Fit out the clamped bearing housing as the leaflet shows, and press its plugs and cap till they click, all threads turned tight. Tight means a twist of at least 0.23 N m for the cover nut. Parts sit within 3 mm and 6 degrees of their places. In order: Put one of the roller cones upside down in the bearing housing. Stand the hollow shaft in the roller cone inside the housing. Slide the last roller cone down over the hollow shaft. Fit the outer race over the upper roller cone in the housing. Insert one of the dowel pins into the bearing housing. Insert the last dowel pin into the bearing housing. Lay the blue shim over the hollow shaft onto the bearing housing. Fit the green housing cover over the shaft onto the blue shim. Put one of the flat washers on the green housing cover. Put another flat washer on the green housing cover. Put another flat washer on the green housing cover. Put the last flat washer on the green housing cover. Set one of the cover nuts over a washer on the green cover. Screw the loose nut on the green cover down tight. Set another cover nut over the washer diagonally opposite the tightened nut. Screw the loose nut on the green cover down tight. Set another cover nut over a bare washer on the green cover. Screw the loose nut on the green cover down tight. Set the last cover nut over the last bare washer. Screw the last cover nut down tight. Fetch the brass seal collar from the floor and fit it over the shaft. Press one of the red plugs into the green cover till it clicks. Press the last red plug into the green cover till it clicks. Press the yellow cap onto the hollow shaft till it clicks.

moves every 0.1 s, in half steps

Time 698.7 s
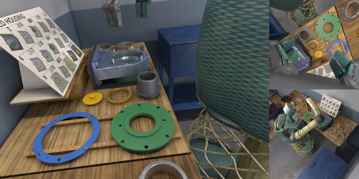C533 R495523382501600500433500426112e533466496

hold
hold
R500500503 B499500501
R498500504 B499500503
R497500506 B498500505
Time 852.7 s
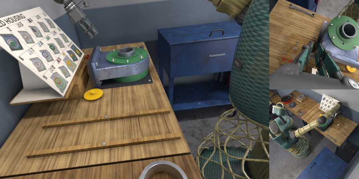C533 R438553482549587507515500401019e527476495

R541446441501478499500
R546466428499476499500e528442477
R552488417499476499500e525440469
R556506410500476500500
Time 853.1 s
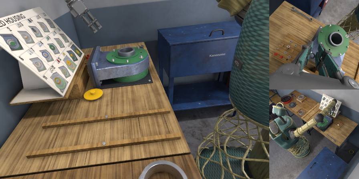C533 R449542465547587517534500406019e533463490

R553526413500476500500
R552538417499476499500
R550546421499476499500e499492487
R550552421497476500500
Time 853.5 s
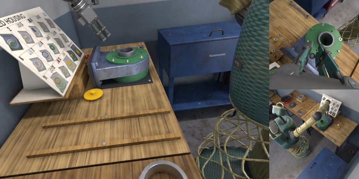C533 R460550448543587526551500414019e535457486

R549556423497474500500
R543554431500472500500
R531544448500476500500e487504482
R518528467497484500500
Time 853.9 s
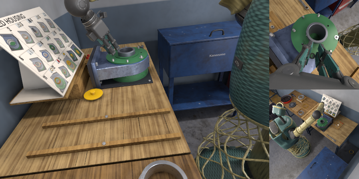C533 R470561433537587534567500426019e533457480

R511514485497492500500
hold
hold
hold
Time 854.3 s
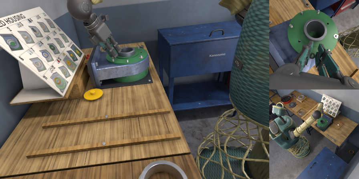C533 R471563431536587534570499428019e532457480

hold
hold
R500500500
hold
R499500501
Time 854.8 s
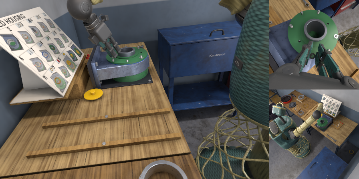C533 R471563431536587534570499428019e532457480

hold
hold
hold
R501510501
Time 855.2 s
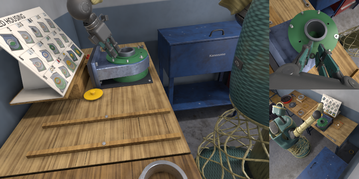C533 R471563431536587534570499428019e532457480

R500518503
R500520503
R500518500
R501512499
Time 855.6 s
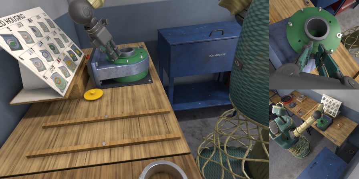C533 R471567432536587534570499428019e531459480

R501504499500498500510
R500500500500500500507
R500498500500500500500
hold
hold
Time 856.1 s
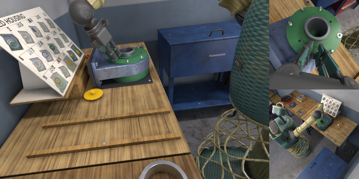C533 R471567432536587534570499429019e531459480

hold
hold
hold
R500484503
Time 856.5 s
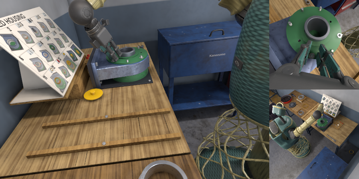C533 R471567432536587534570499429026e531459480

R497466508499502501504e515490511
R490458525494504508500e530490535
R481460544486508518500e547490563
R470464571476516533500e572494599
